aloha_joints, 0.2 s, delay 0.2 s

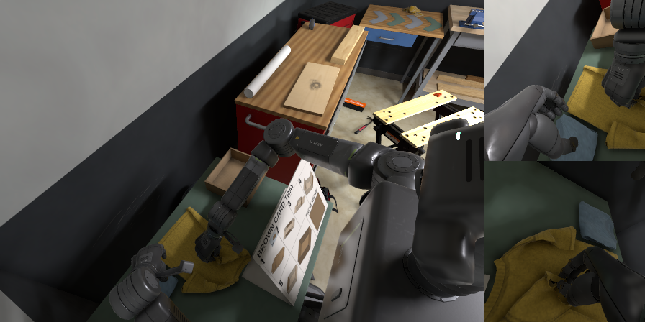R joints 74 23 -111 92 62 -39 20, 405 -8 831, -9 -17 -98, 46 87 -19, 0, tips 16 46 122, 21 57 126, 4 54 124, -13 50 122, -27 52 110. L joints 27 7 -10 106 30 -97 -20, 481 122 983, 0 0 -100, -75 66 0, 47, tips 15 -16 125, 21 -78 125, 4 -78 126, -12 -78 122, -28 -80 109. Torso joints 394. Base. Camera 170 188 1689, 31 -57 -76, -89 -46 -2
[0.477, 0.118, -0.166, 1.847, 0.516, -1.695, -0.352, 0.49, 0.015, -0.016, 0.125, 0.021, -0.078, 0.125, 0.004, -0.078, 0.126, -0.012, -0.078, 0.122, -0.028, -0.080, 0.109, 1.284, 0.393, -1.936, 1.608, 1.088, -0.689, 0.357, 0.00, 0.016, 0.046, 0.122, 0.021, 0.057, 0.126, 0.004, 0.054, 0.124, -0.013, 0.050, 0.122, -0.027, 0.052, 0.110, 0.394, 0.000, 0.000, 0.000]

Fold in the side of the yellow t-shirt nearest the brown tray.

[0.477, 0.118, -0.166, 1.847, 0.516, -1.695, -0.352, 0.49, 0.015, -0.016, 0.125, 0.021, -0.078, 0.125, 0.004, -0.078, 0.126, -0.012, -0.078, 0.122, -0.028, -0.081, 0.109, 1.279, 0.363, -1.932, 1.581, 1.087, -0.709, 0.375, 0.00, 0.018, 0.066, 0.112, 0.020, 0.041, 0.119, 0.005, 0.049, 0.122, -0.013, 0.050, 0.122, -0.027, 0.052, 0.110, 0.394, 0.000, 0.000, 0.000]
